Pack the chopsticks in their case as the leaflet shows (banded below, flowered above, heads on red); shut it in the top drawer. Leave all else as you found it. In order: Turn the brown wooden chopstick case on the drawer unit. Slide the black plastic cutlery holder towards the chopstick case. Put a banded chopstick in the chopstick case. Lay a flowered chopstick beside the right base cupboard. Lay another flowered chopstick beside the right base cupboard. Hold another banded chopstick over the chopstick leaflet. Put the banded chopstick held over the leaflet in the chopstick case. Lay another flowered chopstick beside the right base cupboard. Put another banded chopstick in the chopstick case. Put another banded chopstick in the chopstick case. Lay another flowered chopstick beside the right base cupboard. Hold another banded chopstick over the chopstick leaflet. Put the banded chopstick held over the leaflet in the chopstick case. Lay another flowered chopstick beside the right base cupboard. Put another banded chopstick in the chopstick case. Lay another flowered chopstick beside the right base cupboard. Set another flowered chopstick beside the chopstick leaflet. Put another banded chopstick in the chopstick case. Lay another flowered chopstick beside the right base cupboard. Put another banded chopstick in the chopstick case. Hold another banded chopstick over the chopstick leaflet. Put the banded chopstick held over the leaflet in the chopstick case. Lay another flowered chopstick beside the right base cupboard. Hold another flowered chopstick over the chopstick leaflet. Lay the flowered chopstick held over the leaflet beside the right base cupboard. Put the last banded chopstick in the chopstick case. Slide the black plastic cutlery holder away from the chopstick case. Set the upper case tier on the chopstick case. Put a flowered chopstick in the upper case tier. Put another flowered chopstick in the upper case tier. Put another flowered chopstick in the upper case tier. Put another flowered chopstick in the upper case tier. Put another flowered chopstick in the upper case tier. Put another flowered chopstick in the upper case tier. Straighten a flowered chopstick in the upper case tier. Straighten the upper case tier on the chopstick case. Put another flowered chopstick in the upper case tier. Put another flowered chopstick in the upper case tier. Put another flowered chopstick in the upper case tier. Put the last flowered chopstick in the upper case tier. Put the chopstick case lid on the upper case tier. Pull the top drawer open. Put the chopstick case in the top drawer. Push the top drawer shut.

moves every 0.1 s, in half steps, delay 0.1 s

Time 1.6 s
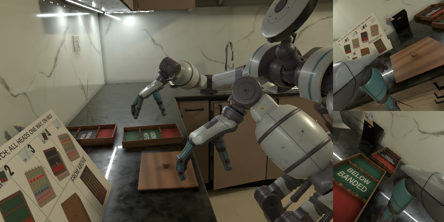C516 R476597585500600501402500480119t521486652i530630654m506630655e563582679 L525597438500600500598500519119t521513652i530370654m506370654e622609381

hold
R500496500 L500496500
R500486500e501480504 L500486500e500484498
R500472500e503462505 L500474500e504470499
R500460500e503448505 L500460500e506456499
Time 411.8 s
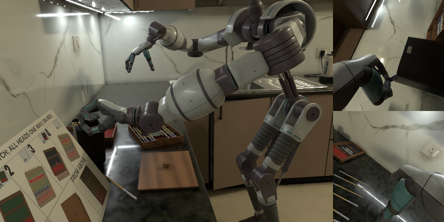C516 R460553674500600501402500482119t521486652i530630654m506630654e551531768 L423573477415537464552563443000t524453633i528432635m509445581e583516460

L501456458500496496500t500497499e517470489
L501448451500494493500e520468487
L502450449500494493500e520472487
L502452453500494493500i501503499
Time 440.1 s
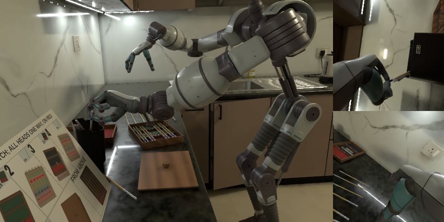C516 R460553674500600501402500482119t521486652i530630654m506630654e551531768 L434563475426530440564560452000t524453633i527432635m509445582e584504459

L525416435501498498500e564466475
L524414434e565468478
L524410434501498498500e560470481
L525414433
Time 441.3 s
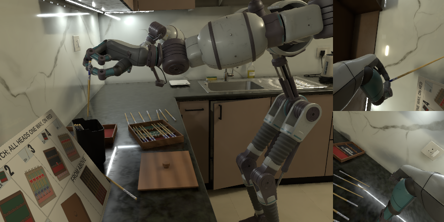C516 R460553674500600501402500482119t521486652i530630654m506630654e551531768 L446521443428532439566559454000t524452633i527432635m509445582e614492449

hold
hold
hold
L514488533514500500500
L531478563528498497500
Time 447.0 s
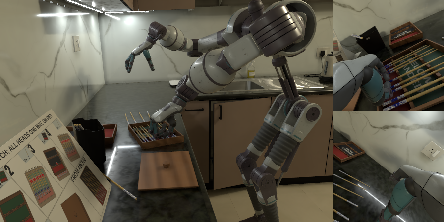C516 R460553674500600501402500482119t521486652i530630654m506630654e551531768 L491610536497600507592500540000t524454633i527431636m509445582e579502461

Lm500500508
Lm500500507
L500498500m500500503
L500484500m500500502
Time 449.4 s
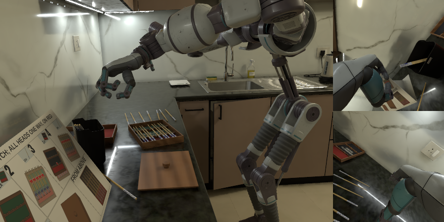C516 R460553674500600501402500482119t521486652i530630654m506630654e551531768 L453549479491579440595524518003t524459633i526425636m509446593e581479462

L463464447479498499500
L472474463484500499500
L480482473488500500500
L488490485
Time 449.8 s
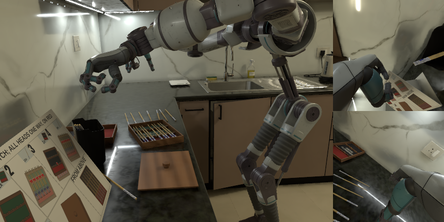C516 R460553674500600501402500482119t521486652i530630654m506630654e551531768 L444541467493570429596524515003t524459633i526425636m509446593e577477465

L494494491496500500500
L498496496e498492503
hold
hold
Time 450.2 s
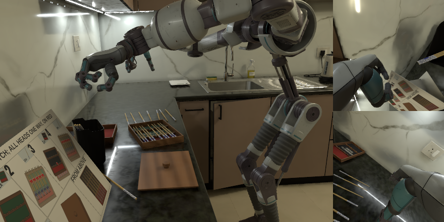C516 R460553674500600501402501482119t521486652i530630654m506630654e551531768 L443539464494567426596524514003t524459633i526425636m509446593e575477466

hold
hold
hold
L485522519504492493500
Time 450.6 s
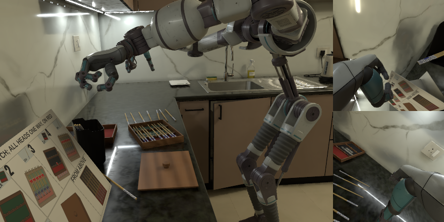C516 R460553674500600501402500482119t521486652i530630654m506630654e551530768 L443539464493567426596525514003t524459633i526425636m509446593e575476466

L469544540507484485500
L458556554508482481500
L458554554508482481500e410512566
L466546545505484484500e426512559
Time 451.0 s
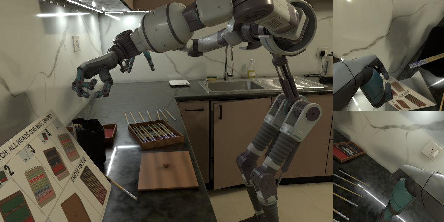C516 R460553674500600501402501482119t521486652i530630654m506630654e551530768 L437548472508571430596514525003t524459633i526425636m509446593e564478473

L475534534503486488500e441514550
L483520522503490492500e459508538
L489520517504494493500
L491512511502496497500
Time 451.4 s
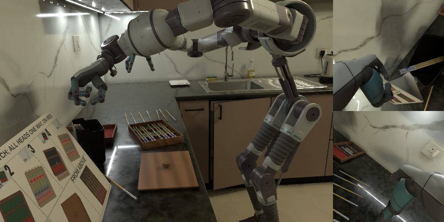C516 R460553674500600501402501482119t521486652i530630654m506630654e551531768 L433555478520572433594505534003t524459633i526425636m509446593e551480484

L494506506501498498500
L498504503
hold
hold
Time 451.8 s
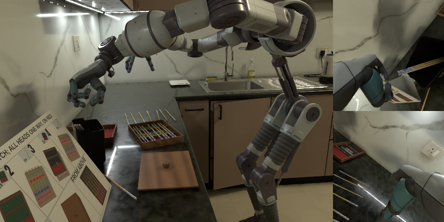C516 R460553674500600501402500482119t521486652i530630654m506630654e551531768 L432556480522572434594504535003t524459633i526425636m509446593e548481486

hold
L500508500499512509500t500499501i500502500
L501516503496524517500t500499500i500502499
L504520500496530521500t501497499i501504498m500500496
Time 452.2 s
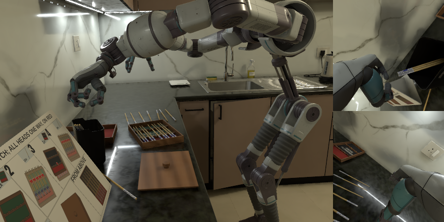C516 R460553674500600501402501482119t521486652i530630654m506630654e551531768 L432557480515572432595508530002t524458633i527426636m509446593e550481485

L504518500498530522500t500499500i500501500m499500500
L503518502498530522500m500500501e547514457
L502520504498532522500e549516458
L501520503496532524500i500499500e548522459
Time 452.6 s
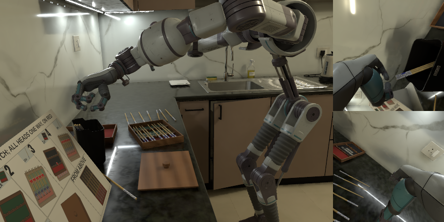C516 R460553674500600501402500482119t521486652i530630654m506630654e551531768 L431560480490571430597523509000t524457633i527427635m508446592e559484476

L502522501496532524500e547528461
L503522499496532521500
L503518499496532521500
L503520499498530522500
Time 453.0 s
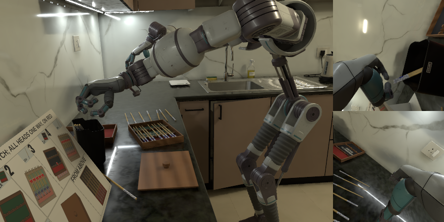C516 R460553674500600501402500482119t521486652i530630654m506630654e551531768 L430564481464565433592537487000t524457633i527426635m509446593e568489468

L502520501496532524500
L500522500496532524500
L501522498496532524500e541548477
L499522497496532524500e539548480
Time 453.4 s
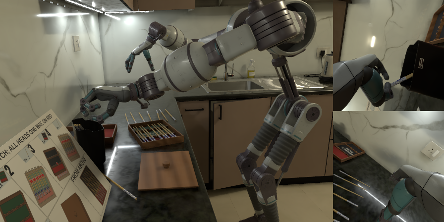C516 R460553674500600501402500482119t521486652i530630654m506630654e551531768 L429568482441556442580551468000t524457633i527426635m509446593e577498462

L499520497496532524500e534552484
L499522497498532522500e529554488
L499520497496532521500e524550492
L496522495497528519500e510542499
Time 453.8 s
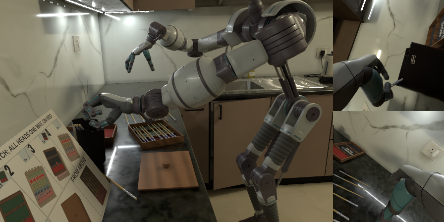C516 R460553674500600501402500482119t521486652i530630654m506630654e551531768 L428571482422544455563561451000t524457633i527426635m509446593e583508459

L493522493496522517500
L487518491498514511500
L480516490
L476510489
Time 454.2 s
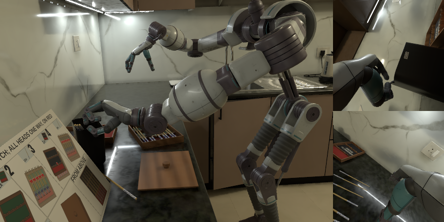C516 R460553674500600501402500482119t521486652i530630654m506630654e551531768 L426575481413536465550565442000t524457633i527426635m509446593e583515460

L478510490
L487508494
hold
L501500498
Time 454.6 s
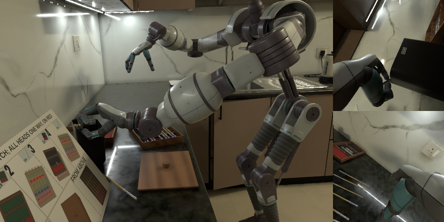C516 R460553674500600501402500482119t521486652i530630654m506630654e551531768 L422577479413536466550565442000t524457633i527426635m509446593e580516462

hold
hold
hold
Li500501500
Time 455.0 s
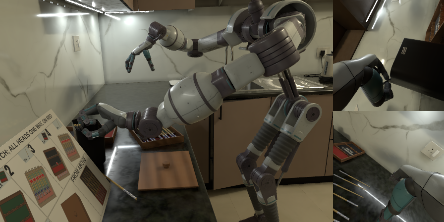C516 R460553674500600501402500482119t521486652i530630654m506630654e551531768 L422577479413536465550565442001t524457633i527426635m509446593e580516462

Lt500498500i499500500
Lt500495500i499500500
Li500500499
Lt500496500i500500499
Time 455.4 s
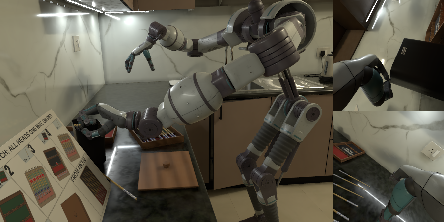C516 R460553674500600501402500482119t521486652i530630654m506630654e551531768 L422577479413536465550565442000t524454633i527426636m509446593e580516462

Lt500496500i500501500
Lt500501499i500501500
Lt501499498i501503499m500500497
Lm500501496
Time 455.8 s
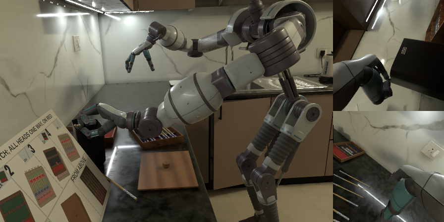C516 R460553674500600501402500482119t521486652i530630654m506630654e551531768 L422577479413536465550565442000t524452633i527426635m509446593e580516462

Lt501498499i501504499
Li500503499m500500496
Lm500500496
Lm500500496
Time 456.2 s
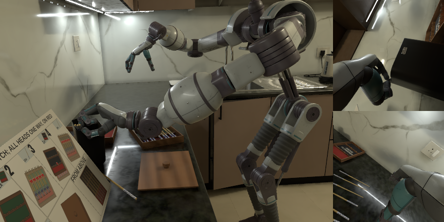C516 R460553674500600501402500482119t521486652i530630654m506630654e551531768 L422576479413535465550565442000t524453633i527427635m509446588e580516462

Lm500500496
Lm500500496
hold
Lm500499498
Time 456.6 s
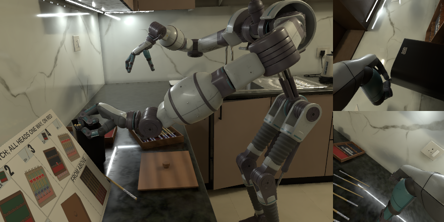C516 R460553674500600501402500482119t521486652i530630654m506630654e551531768 L422576479413535465550565442000t524453633i527427635m509446583e580516462

hold
Lm500499499
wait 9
Lt501497499
hold
hold
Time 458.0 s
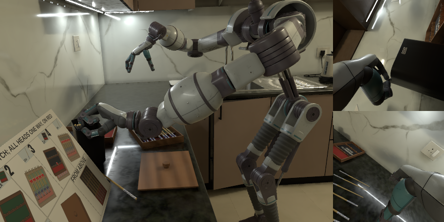C516 R460553674500600501402500482119t521486652i530630654m506630654e551531768 L422576479413536465550565442000t524453633i527427635m509445581e580516462

hold
hold
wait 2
Lt501498499i500501500
Lt500499500
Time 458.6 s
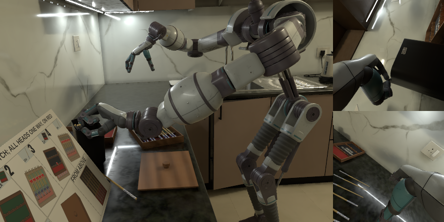C516 R460553674500600501402500482119t521486652i530630654m506630654e551531768 L422576479413536465550565442000t524452633i527427635m509445581e580516462

Lt500501500i500499500
L502500501
Lt500502500
hold
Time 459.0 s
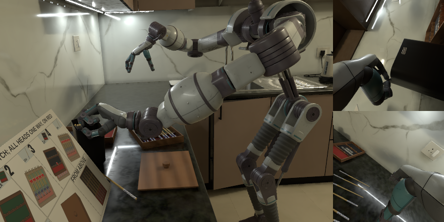C516 R460553674500600501402500482119t521486652i530630654m506630654e551531768 L423577479413536465550565442000t524453633i527426635m509445581e580516462

hold
Lt500498500i500501501m500501512
Lt500495500i500504501
hold
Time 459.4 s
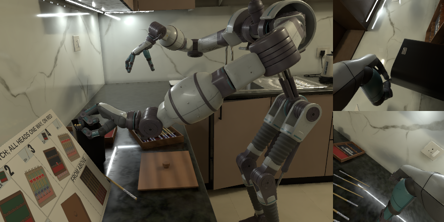C516 R460553674500600501402500482119t521486652i530630654m506630654e551531768 L423576479413536465550565442000t524453633i527427635m509446587e580516462

Lt500501500i500501500
Lt501499498i500502498m500499499
Lt502498497i501503497m500500496
hold
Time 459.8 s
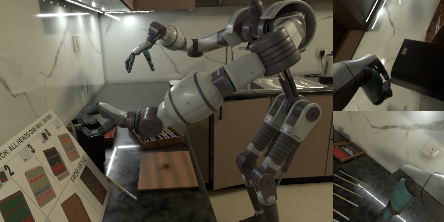C516 R460553674500600501402500482119t521486652i530630654m506630654e551531768 L423576479413536465550565442000t523453633i527428636m509446592e580516462

Lt501496499m500500496
Lm500500496
Li500503500m500500496
L500502500i500502500m500500497
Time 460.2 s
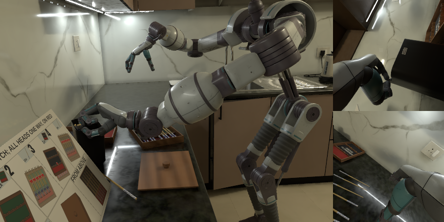C516 R460553674500600501402500482119t521486652i530630654m506630654e551531768 L423576479413536465550565442000t523452633i527428634m509446587e580516462

Lt500499499i500501500m500500501
L500502500t500501500i500500499
hold
Lt500502500i500499500m500500501
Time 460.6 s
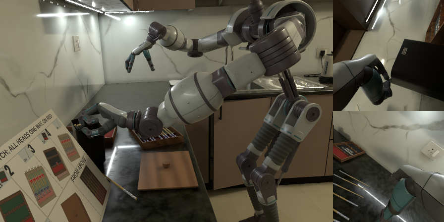C516 R460553674500600501402500482119t521486652i530630654m506630654e551531768 L423576479413536465550565442000t523452633i527428635m509446587e580516462

Li500498500
Lt500503500i500497500
Li500497500m500500501
Lt501504500m500500503
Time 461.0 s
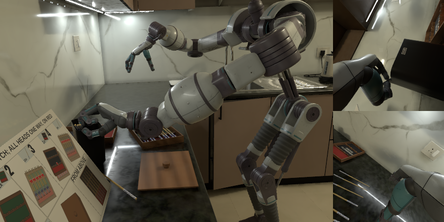C516 R460553674500600501402500482119t521486652i530630654m506630654e551531768 L423577479413536465550565442000t523455634i527426634m509446587e580516462

Li500500501m500500504
Lm500500504
L507496504
L513490509m500500502
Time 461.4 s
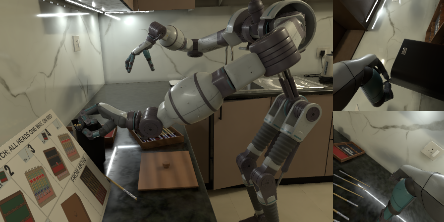C516 R460553674500600501402500482119t521486652i530630654m506630654e551531768 L423576479413536465550565442002t524458633i527425635m509446591e580516462

L521486511
L521486511
L521488511
L520488513
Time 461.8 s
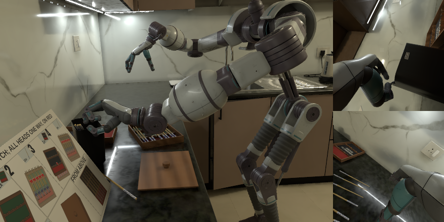C516 R460553674500600501402500482119t521486652i530630654m506630654e551531768 L427574482413536465550565442002t524458634i527425635m509446593e584515460

L515492510e510490495
hold
hold
hold
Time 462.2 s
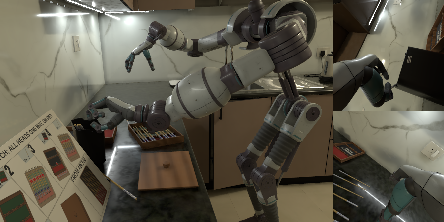C516 R460553674500600501402500482119t521486652i530630654m506630654e551530768 L429572483413535465550565442002t524458634i527425635m509446593e586513459

L504478493503488507500
L510456485507474512500
L515448484507464512500
L515450484505462508500e498490499
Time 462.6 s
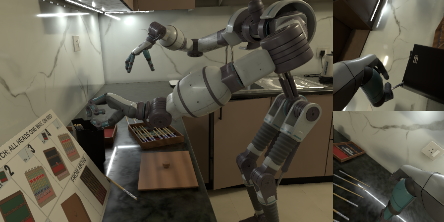C516 R460553674500600501402501482119t521486652i530630654m506630654e551531768 L431567481416533457552569450002t524458634i527425635m509446593e587514458

L514454483505462503500e493484500
L509454482506462499500e489482502
L509456482506462494500e488480504
L509454482507464490500e481476507
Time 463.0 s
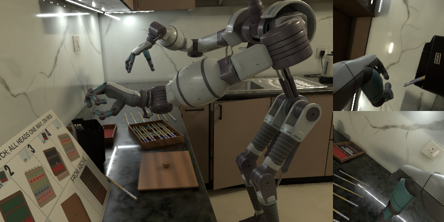C516 R460553674500600501402500482119t521486652i530630654m506630654e551531768 L434557476430534438563571468002t524458634i527425635m509446593e587511458

L511458483507466485500
L511460483508468481500
L510462480508470477500
L509464479509472475500
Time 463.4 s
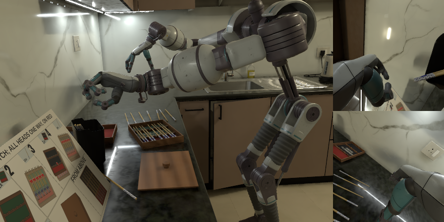C516 R460553674500600501402500482119t521486652i530630654m506630654e551531768 L437549472450544426575565488002t524458634i527425635m509446593e584506459

L508466481510474470500
L508468481511478469500e479456510
L508470481512482467500
L508472481512486467500
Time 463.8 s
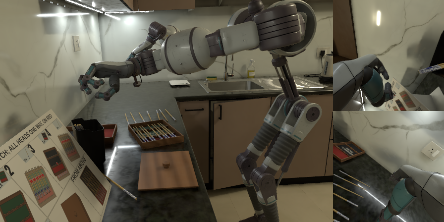C516 R460553674500600501402500482119t521486652i530630654m506630654e551531768 L440544468473557423587548505002t524458634i527425635m509446593e580499460

L507478485510490470500
L505484489508494477500
L503488492506496483500
L503492492506498487500
